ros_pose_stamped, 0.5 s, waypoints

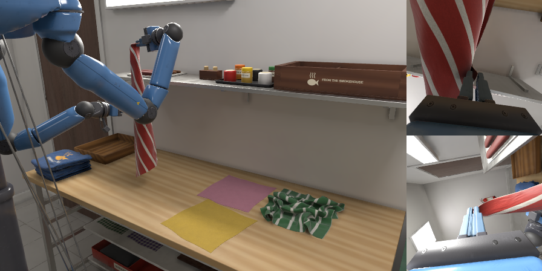R 554 -79 679, 20 96 -18, -3 -18 -98, 3. L 540 2 384, 97 -19 -15, 19 98 0, 12. Base. Camera -539 -1097 724, 80 52 -30, 54 -84 -2
right_pose: {position: {x: 0.5537, y: -0.0786, z: 0.6786}, orientation: {x: -0.764, y: 0.079, z: -0.068, w: 0.637}}
right_gripper: {position: 0.0026}
left_pose: {position: {x: 0.5404, y: 0.0021, z: 0.3841}, orientation: {x: 0.073, y: 0.755, z: -0.063, w: 0.648}}
left_gripper: {position: 0.0118}
base: {forward: 0.0000, left: 0.0000, turn_left: 0.000}

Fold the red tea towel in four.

right_pose: {position: {x: 0.5538, y: -0.0785, z: 0.6787}, orientation: {x: -0.763, y: 0.079, z: -0.068, w: 0.638}}
right_gripper: {position: 0.0000}
left_pose: {position: {x: 0.5409, y: 0.0012, z: 0.3845}, orientation: {x: 0.076, y: 0.756, z: -0.060, w: 0.648}}
left_gripper: {position: 0.0058}
base: {forward: 0.0000, left: -0.0001, turn_left: 0.000}
